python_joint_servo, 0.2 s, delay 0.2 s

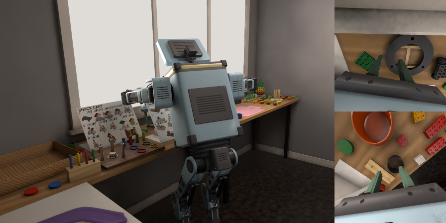R joints 106 69 -86 119 -95 88 -116, 422 -332 121, 0 0 -100, -22 -97 0, 47. L joints 103 23 -86 71 81 -86 58, 597 145 71, -1 -1 -100, 18 -98 1, 42. Torso joints 429. Base. Camera -1317 713 584, 91 -35 -22, -36 -93 -4
right.servo_j([1.842, 1.197, -1.499, 2.085, -1.652, 1.538, -2.030])
right.gripper.move(0.047)
left.servo_j([1.802, 0.400, -1.502, 1.232, 1.419, -1.501, 1.008])
left.gripper.move(0.042)
torso.move(0.429)
base.move(0.000, 0.000, 0.000)

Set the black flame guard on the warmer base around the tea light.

right.servo_j([1.840, 1.197, -1.500, 2.084, -1.654, 1.537, -2.030])
left.servo_j([1.728, 0.377, -1.525, 1.178, 1.376, -1.422, 0.985])
